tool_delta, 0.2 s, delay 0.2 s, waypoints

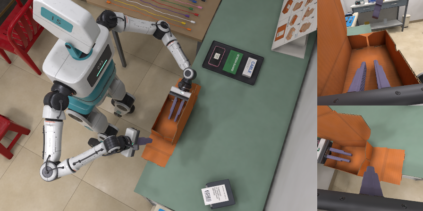R -109 1455 405, 57 78 27, -27 49 -83, 0. L 13 1543 553, -37 47 -80, -91 0 42, 23. Base. Camera 2422, -4 93 38, 100 4 0

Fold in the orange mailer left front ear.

R467551487486527489500 L491502507500504499501 B500500500
